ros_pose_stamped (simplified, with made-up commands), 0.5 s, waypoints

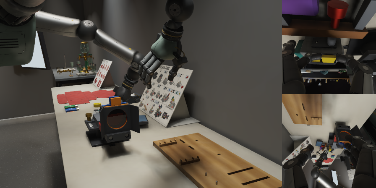R 456 -355 278, 0 47 -88, -100 0 0, 80, tips 0 -50 145, 23 48 147, 0 48 147, -23 48 146. L 491 126 43, -49 20 -85, -41 -91 3, 30, tips 0 24 129, 23 -85 141, 0 -23 130, -23 -86 141. Base. Camera -4 -1038 406, 48 85 -21, 86 -50 -5
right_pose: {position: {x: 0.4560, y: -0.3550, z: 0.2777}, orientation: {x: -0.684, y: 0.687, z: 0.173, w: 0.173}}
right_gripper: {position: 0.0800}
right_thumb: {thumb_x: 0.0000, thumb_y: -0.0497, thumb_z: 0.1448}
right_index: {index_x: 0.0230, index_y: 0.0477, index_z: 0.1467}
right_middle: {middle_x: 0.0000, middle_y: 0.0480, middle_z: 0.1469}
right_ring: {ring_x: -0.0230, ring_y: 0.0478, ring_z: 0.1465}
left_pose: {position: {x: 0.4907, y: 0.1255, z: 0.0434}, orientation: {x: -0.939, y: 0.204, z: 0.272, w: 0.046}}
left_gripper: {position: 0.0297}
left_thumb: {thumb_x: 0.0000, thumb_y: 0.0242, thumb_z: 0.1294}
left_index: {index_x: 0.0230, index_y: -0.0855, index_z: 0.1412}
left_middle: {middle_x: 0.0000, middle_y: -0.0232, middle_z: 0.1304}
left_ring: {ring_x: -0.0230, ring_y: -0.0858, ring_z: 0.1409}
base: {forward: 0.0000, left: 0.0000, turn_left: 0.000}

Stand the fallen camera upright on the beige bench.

right_pose: {position: {x: 0.4563, y: -0.3551, z: 0.2777}, orientation: {x: -0.685, y: 0.688, z: 0.170, w: 0.170}}
right_gripper: {position: 0.0798}
right_thumb: {thumb_x: 0.0000, thumb_y: -0.0495, thumb_z: 0.1447}
right_index: {index_x: 0.0230, index_y: 0.0477, index_z: 0.1468}
right_middle: {middle_x: 0.0000, middle_y: 0.0483, middle_z: 0.1468}
right_ring: {ring_x: -0.0230, ring_y: 0.0471, ring_z: 0.1468}
left_pose: {position: {x: 0.4892, y: 0.1265, z: 0.0437}, orientation: {x: -0.945, y: 0.207, z: 0.249, w: 0.039}}
left_gripper: {position: 0.0138}
left_thumb: {thumb_x: 0.0000, thumb_y: 0.0203, thumb_z: 0.1279}
left_index: {index_x: 0.0230, index_y: -0.0858, index_z: 0.1410}
left_middle: {middle_x: 0.0000, middle_y: -0.0180, middle_z: 0.1286}
left_ring: {ring_x: -0.0230, ring_y: -0.0853, ring_z: 0.1412}
base: {forward: -0.0001, left: 0.0000, turn_left: 0.000}
